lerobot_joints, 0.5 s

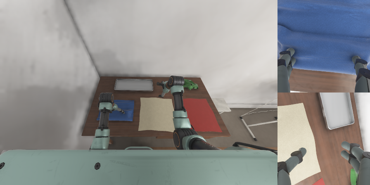R joints 17 -2 92 8 -87 12, 591 -173 926, 37 15 -91, 92 -22 34, 79, tips 0 -49 146, 12 47 147, -12 47 147. L joints 1 -8 101 -9 -101 93, 421 213 837, 0 0 -100, 8 -100 0, 126, tips 0 75 146, 12 -74 147, -12 -73 147. Torso joints 807. Base. Head 0 55. Camera 125 25 1561, 57 -1 -82, 0 -100 2
{"right_j1.pos": 17.3, "right_j2.pos": -1.8, "right_j3.pos": 91.9, "right_j4.pos": 7.9, "right_j5.pos": -86.8, "right_j6.pos": 12.3, "right_grip.pos": 63, "right_thumb_x.pos": 0.0, "right_thumb_y.pos": -48.7, "right_thumb_z.pos": 145.8, "right_index_x.pos": 11.5, "right_index_y.pos": 47.5, "right_index_z.pos": 146.5, "right_middle_x.pos": -11.5, "right_middle_y.pos": 47.4, "right_middle_z.pos": 146.8, "left_j1.pos": 0.8, "left_j2.pos": -8.1, "left_j3.pos": 100.6, "left_j4.pos": -9.2, "left_j5.pos": -101.1, "left_j6.pos": 93.0, "left_grip.pos": 100, "left_thumb_x.pos": 0.0, "left_thumb_y.pos": 74.9, "left_thumb_z.pos": 145.6, "left_index_x.pos": 11.5, "left_index_y.pos": -73.7, "left_index_z.pos": 146.8, "left_middle_x.pos": -11.5, "left_middle_y.pos": -73.4, "left_middle_z.pos": 146.7, "t1.pos": 807.5, "forward.pos": 0.0, "left.pos": 0.0, "turn_left.pos": 0.0, "pan.pos": 0.1, "tilt.pos": 54.9}

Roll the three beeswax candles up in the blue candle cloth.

{"right_j1.pos": 17.3, "right_j2.pos": -1.8, "right_j3.pos": 91.9, "right_j4.pos": 7.9, "right_j5.pos": -86.8, "right_j6.pos": 12.3, "right_grip.pos": 63, "right_thumb_x.pos": 0.0, "right_thumb_y.pos": -49.0, "right_thumb_z.pos": 145.8, "right_index_x.pos": 11.5, "right_index_y.pos": 48.4, "right_index_z.pos": 146.4, "right_middle_x.pos": -11.5, "right_middle_y.pos": 47.6, "right_middle_z.pos": 146.7, "left_j1.pos": -1.2, "left_j2.pos": -8.3, "left_j3.pos": 102.5, "left_j4.pos": -9.2, "left_j5.pos": -101.1, "left_j6.pos": 92.7, "left_grip.pos": 100, "left_thumb_x.pos": 0.0, "left_thumb_y.pos": 75.8, "left_thumb_z.pos": 145.7, "left_index_x.pos": 11.5, "left_index_y.pos": -73.7, "left_index_z.pos": 145.8, "left_middle_x.pos": -11.5, "left_middle_y.pos": -73.6, "left_middle_z.pos": 146.3, "t1.pos": 807.4, "forward.pos": 0.1, "left.pos": 0.1, "turn_left.pos": 0.0, "pan.pos": 0.1, "tilt.pos": 54.9}
